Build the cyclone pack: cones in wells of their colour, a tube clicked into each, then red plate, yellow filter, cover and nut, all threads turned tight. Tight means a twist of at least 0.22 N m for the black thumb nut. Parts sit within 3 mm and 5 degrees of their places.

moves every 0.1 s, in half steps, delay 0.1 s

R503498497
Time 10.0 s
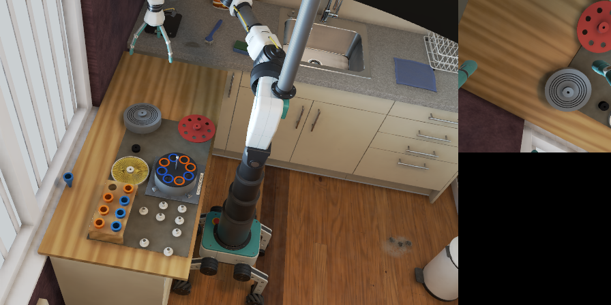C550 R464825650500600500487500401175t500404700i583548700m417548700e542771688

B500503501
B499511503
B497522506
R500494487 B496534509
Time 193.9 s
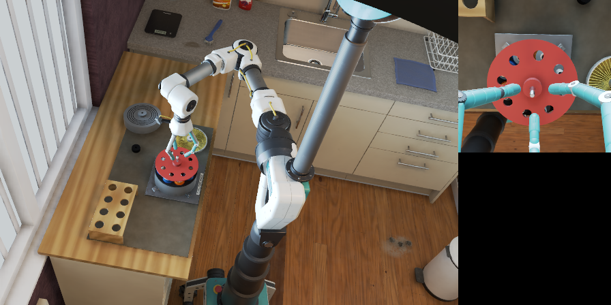C550 R500854535500600500559500581046t500471699i525515699m475514699e553784605

hold
hold
hold
R503518499
R502536501
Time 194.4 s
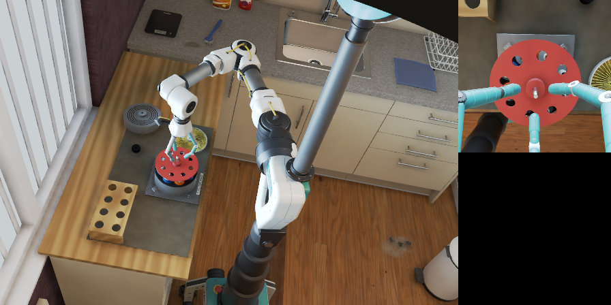C550 R500855535500600500559500581046t500471699i525515699m475514699e552784605

R502550501
R502552501
R503546499
R503536497
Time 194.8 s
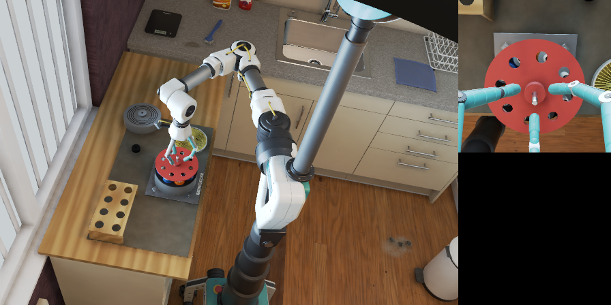C550 R499862535500600500559500581046t500471699i525515699m475514699e553786605

R503522497
hold
hold
Rt500503500i498499500m502499500
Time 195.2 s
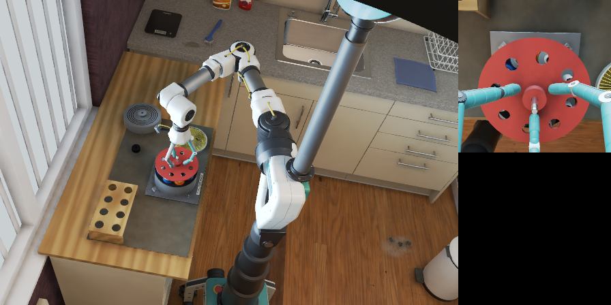C550 R499866535500600500559500581046t500471699i525515699m475514699e553786605

Rt500505500i494496500m504498500
Ri496498500
Rt500505500i496498500m504498500
Rt500505500i496498500m504498500
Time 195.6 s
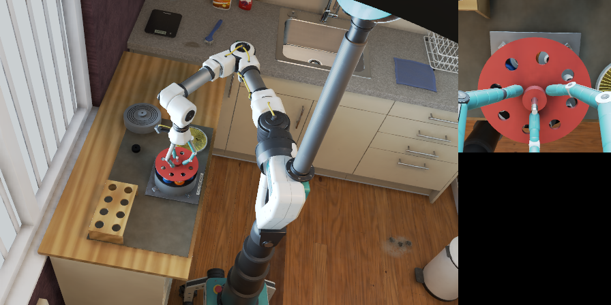C550 R500866535500600500559500581036t500475699i521512699m478512699e553786605

hold
Rt500503499i496498499m504498499
Rt500514495i483490494m517491494
Rt500524491i471483487m529484488
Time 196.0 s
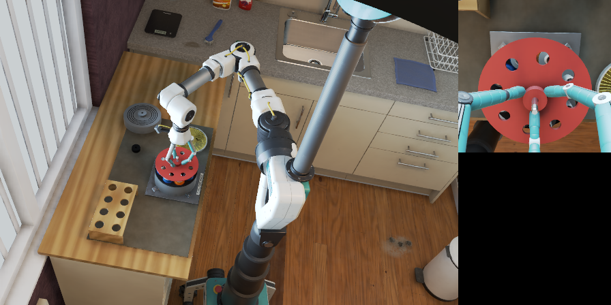C550 R500866535500600500559500581029t500479699i518511699m482510699e553786605

R503494497t500522492i473484488m526485489
R503490499500504500500t500515495i479487492m519490493
R503490499500526500500i480488492m518490493e507492503
R503492499500546500500t500514496m518491493e507490503
